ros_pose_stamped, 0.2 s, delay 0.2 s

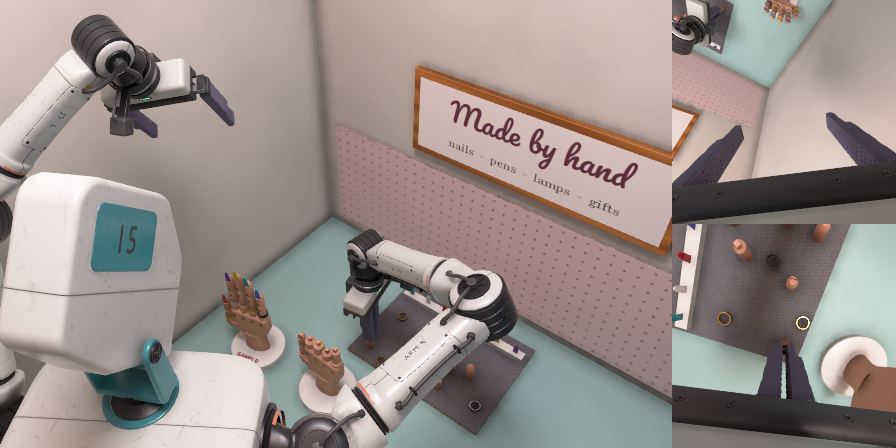R 462 -281 862, 0 0 -100, -91 42 0, 6. L 495 15 1379, 56 -10 -82, -5 99 -15, 128. Base. Camera -338 -342 1930, 73 11 -68, 9 -99 -6
right_pose: {position: {x: 0.4619, y: -0.2809, z: 0.8621}, orientation: {x: 0.538, y: -0.843, z: 0.000, w: 0.000}}
right_gripper: {position: 0.0064}
left_pose: {position: {x: 0.4952, y: 0.0148, z: 1.3795}, orientation: {x: -0.044, y: 0.953, z: -0.064, w: 0.292}}
left_gripper: {position: 0.1280}
base: {forward: 0.0000, left: 0.0000, turn_left: 0.000}

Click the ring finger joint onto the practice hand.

right_pose: {position: {x: 0.4615, y: -0.2812, z: 0.8711}, orientation: {x: 0.540, y: -0.841, z: 0.000, w: 0.000}}
right_gripper: {position: 0.0000}
left_pose: {position: {x: 0.4958, y: 0.0150, z: 1.3794}, orientation: {x: -0.045, y: 0.953, z: -0.064, w: 0.292}}
base: {forward: -0.0002, left: 0.0001, turn_left: 0.000}
